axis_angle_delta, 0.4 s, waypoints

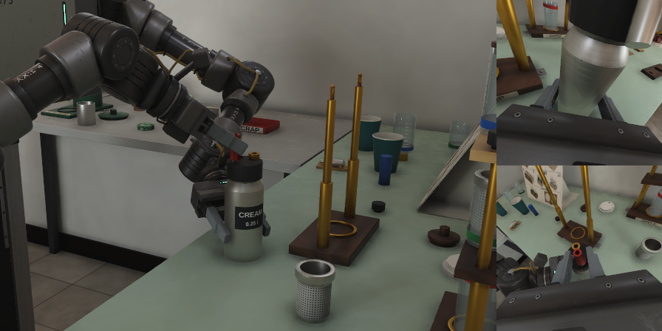R 569 4 201, 55 61 -57, 74 -67 0, 27. L 584 16 46, 77 -55 -34, -58 -82 0, 66. Camera 1044 -827 454, -46 84 -29, 88 48 2

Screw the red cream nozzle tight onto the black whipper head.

right position: -0.1 0.2 -0.1; rotation: -0.73 0.68 0.02 23.1
left position: 0.0 0.0 0.1; rotation: -0.45 -0.86 0.23 0.1; gripper: 5.6
